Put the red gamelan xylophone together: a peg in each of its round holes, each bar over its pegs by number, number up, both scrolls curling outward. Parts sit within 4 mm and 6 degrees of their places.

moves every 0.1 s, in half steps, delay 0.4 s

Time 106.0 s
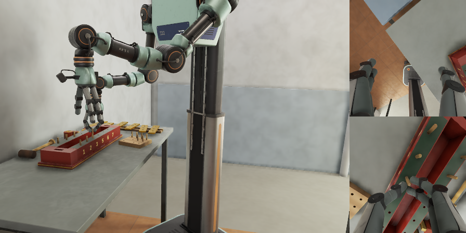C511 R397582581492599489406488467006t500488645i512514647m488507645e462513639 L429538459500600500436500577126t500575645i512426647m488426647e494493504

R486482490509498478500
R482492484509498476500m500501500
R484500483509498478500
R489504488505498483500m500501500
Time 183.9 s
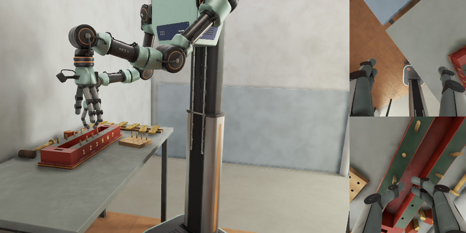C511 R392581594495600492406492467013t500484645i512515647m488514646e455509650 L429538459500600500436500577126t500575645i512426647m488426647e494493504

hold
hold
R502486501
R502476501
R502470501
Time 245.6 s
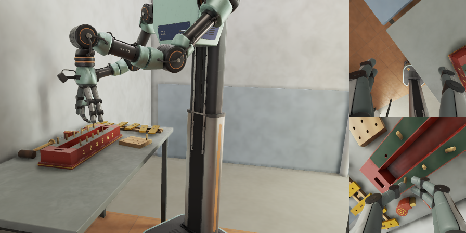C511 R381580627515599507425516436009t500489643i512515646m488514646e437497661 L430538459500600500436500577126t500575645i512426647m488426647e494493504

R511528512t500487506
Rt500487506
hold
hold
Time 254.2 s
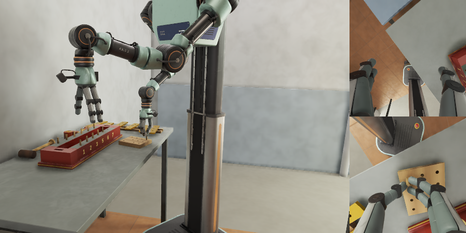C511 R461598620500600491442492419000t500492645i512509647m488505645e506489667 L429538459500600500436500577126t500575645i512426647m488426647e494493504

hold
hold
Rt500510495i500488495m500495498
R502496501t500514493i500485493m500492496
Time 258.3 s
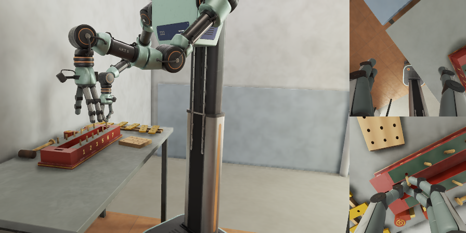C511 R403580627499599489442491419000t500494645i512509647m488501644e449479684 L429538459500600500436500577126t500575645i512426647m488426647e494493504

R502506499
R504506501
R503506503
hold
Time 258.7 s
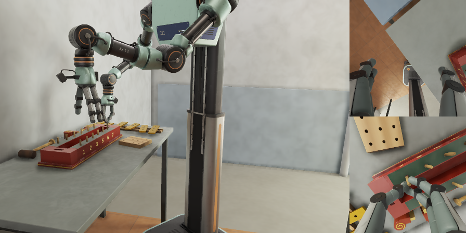C511 R404582627497599486442487420000t500494645i512509647m488501644e451480684 L429538460500600500436500577126t500575645i512426647m488426647e494493504

R501504502500500500500
hold
Rt500509496i500486494m500495498
R504502501t500503498i500495498m500498499
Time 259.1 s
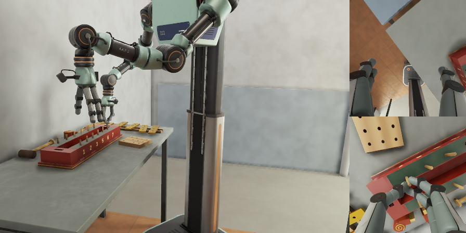C511 R404582626497599486442487419000t500494644i512509647m488501644e451480683 L430538459500600500436500577126t500575645i512426647m488426647e494493504

R504498501t500499500i500501500m500501500
R504498501t500498500i500502500m500502500
Rt500497500i500503500m500503500
Rt500496500i500503500m500504500
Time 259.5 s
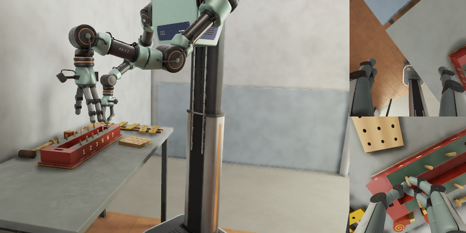C511 R404582626497599486442487419000t500494644i512509647m488501644e451480684 L429538459500600500436500577126t500575645i512426647m488426647e494493504

Rt500493500i500505499m500509501
R502494499t500494501m500509502
R502492499i500501500m500507502
R502488501m500504501
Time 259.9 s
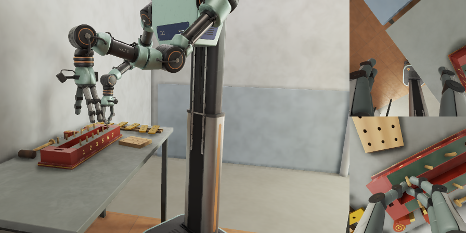C511 R404582626497599486442487419000t500491645i512513647m488504644e451480684 L429538459500600500436500577126t500575645i512426647m488426647e494493504

R502486501t500499500
Ri500499500m500502500
R502494499
hold
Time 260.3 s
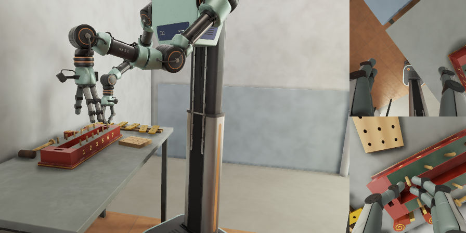C511 R404581626497599486442487419012t500485645i512516646m488513646e450479684 L429538459500600500436500577126t500575645i512426647m488426647e494493504

hold
hold
R502484501507500496500
R501472498513500491500
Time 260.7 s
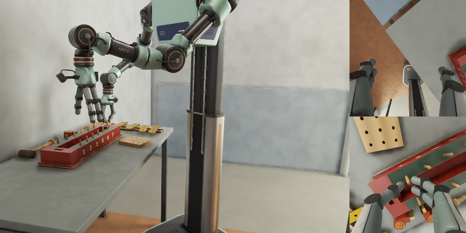C511 R404580626497599486442487419014t500484645i512515647m488515646e449478685 L429538459500600500436500577126t500575645i512426647m488426647e494493504

R497472491519498487500
R496484486521498485500
R496492480523498486500
R496498480520498487500
R497502480514500489500
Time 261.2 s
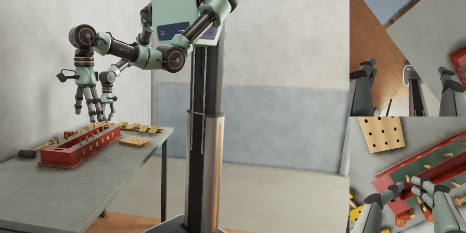C511 R404576626502600492442495419014t500484645i512515647m488515646e447479683 L429538460500600500436500577126t500575645i512426647m488426647e494493504

R498506487508500494500
R500506494505500497500
R502506499
R504508501
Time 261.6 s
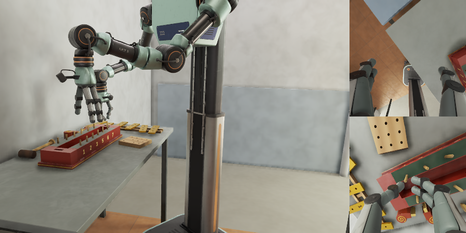C511 R403575622512599507444513418014t500484645i512515647m488515646e449493671 L429538459500600500436500577126t500575645i512426647m488426647e494493504

R504508501
hold
hold
hold
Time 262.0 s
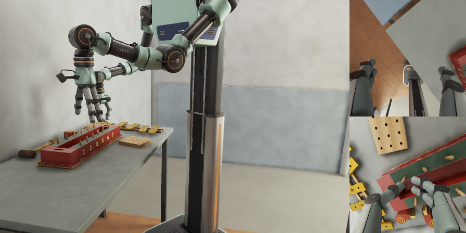C511 R402577621514598510444516419014t500484645i512515647m488515646e450497668 L429538459500600500436500577126t500575645i512426647m488426647e494493504

R503506503
R505512506
R505516506
R503520505t500498501
Rt500497502
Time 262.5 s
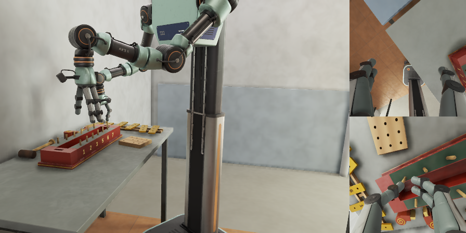C511 R402578621514599510444516419014t500484645i512515647m488515646e450497667 L429538459500600500436500577126t500575645i512426647m488426647e494493504

R501516504t500496503
Rt500495503
R503514505t500494504
hold
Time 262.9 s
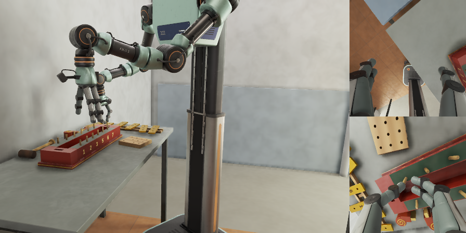C511 R403580622514598510444517419011t500487643i512515647m488515646e450498666 L430538459500600500436500577126t500575645i512426647m488426647e494493504

R503520505t500493504
R503524505t500493504
R503524505
Rt500493505
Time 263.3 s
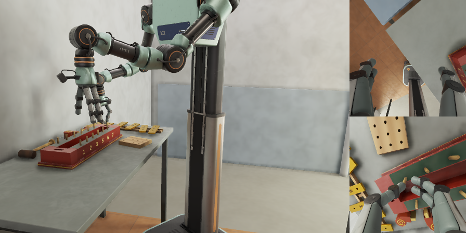C511 R403580622514598511444517419011t500486644i512515647m488515646e450498666 L430538459500600500436500577126t500575645i512426647m488426647e494493504

R502522507496502501500t500492505
hold
hold
hold
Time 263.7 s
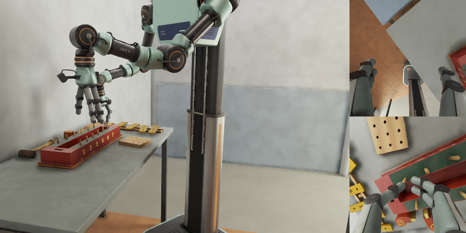C511 R403580621514598511444517419012t500486644i512515647m488515646e451499666 L430538459500600500436500577126t500575645i512426647m488426647e494493504

R502528507t500494503
R502534507
R502538507
R503540505
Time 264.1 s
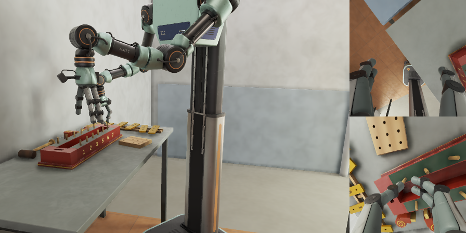C511 R403580622514598510443516419014t500483646i512515647m488515646e451498666 L430538459500600500436500577126t500575645i512426647m488426647e494493504

R502540507t500497502
R504536507t500497503
R504532507t500497503
hold
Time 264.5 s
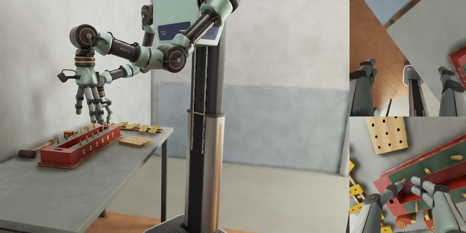C511 R403582622514598510444517419016t500482646i512515647m488515646e451500664 L430538459500600500436500577126t500575645i512426647m488426647e494493504

Rt500497503
hold
R503526505
R505516506
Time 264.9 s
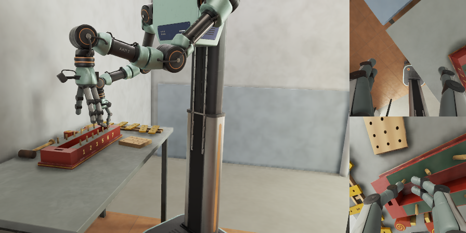C511 R403584622515598511444517419015t500483645i512515647m488515646e452500664 L430538459500600500436500577126t500575645i512426647m488426647e494493504

R505506504498500501500t500497503
R503496503
R503488503
R503478503500500500500t500498501
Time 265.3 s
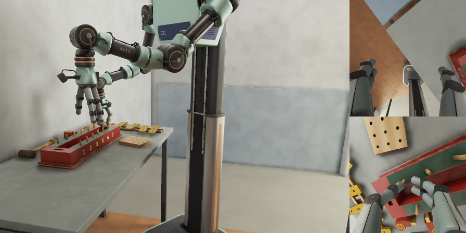C511 R403584622514598510444517419014t500484646i512515647m488515646e452500664 L430538459500600500436500577126t500575645i512426647m488426647e494493504

R504466499t500500499
R499452496t500502498
R491440489t500502498
R477434479
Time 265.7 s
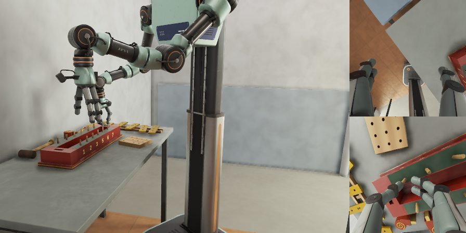C511 R403582622515598510444517419016t500481648i512515647m488515646e451498666 L429538459500600500436500577126t500575645i512426647m488426647e494493504

R467436471
R470450474
R480466482
R492484491
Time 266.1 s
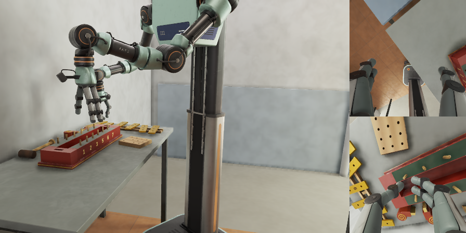C511 R400570620514598510444517419014t500484646i512515647m488515646e446494670 L429538460500600500436500577126t500575645i512426647m488426647e494493504

hold
R504498501
hold
B499499500
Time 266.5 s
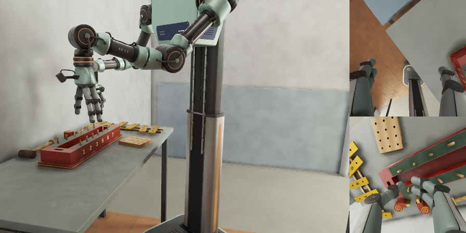C511 R395562616515598510444517419014t500484646i512515647m488515646e441493668 L429538459500600500436500577126t500575645i512426647m488426647e494493504

B494494497
B485485492
B475475486
B465466481
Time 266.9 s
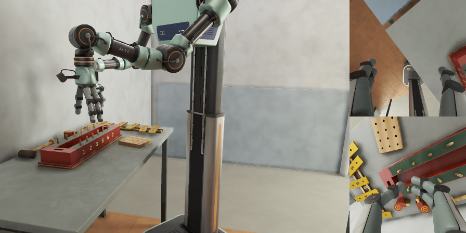C511 R395562616515598510444517419014t500484646i512515647m488515646e441493668 L429538460500600500436500577126t500575645i512426647m488426647e494493504

B459461477
B457458476
B459460477
B462463479
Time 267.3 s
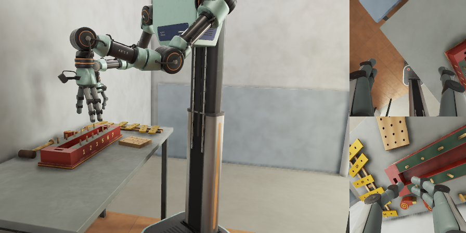C511 R398562632515598510441517421014t500484646i512515647m488515646e445493685 L426539475500600501439499579126t500575645i512426647m488426647e493494519

B469470482
B478479487
B489489493
hold
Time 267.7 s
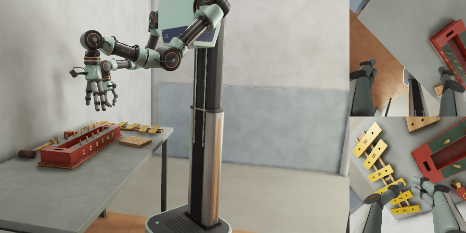C511 R405563668516598508436516425014t500484646i512515647m488515646e455493714 L422538509500600500445500583126t500575645i512426647m488426647e491493545

hold
hold
hold
hold
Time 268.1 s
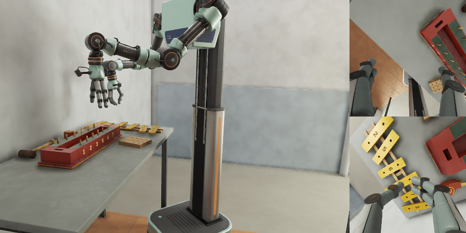C511 R408562679516598508434516427014t500484646i512515647m488515646e459494723 L421538520500600500447500585126t500575645i512426647m488426647e491493554

hold
hold
hold
hold
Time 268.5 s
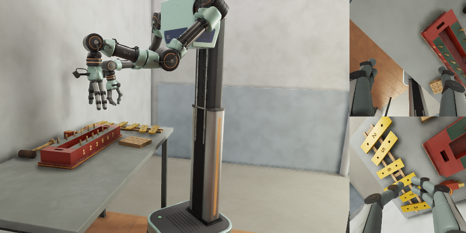C511 R407562677516598508434517427014t500484646i512515647m488515646e459493723 L421539518500600500447500585126t500575645i512426647m488426647e491493554

L503500497
R504502501 L504504501
R503516503e501518498 L503516503e498516499
R504534501e499538498 L504532501e499532498
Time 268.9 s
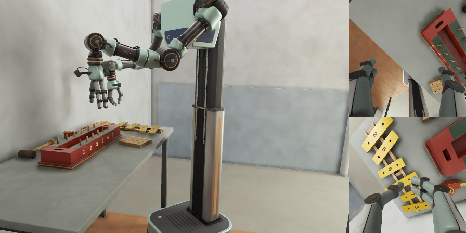C511 R407562678516598508434517427014t500484646i512515647m488515646e459493723 L421538519500600500447500585126t500575645i512426647m488426647e491493554

R502546499e502550494 L502544501e499542498
R501548498e502550492 L501548498e499542498
R502546499e502548494 L502548499e499542498
R502538499e501544498 L504540499e499540498
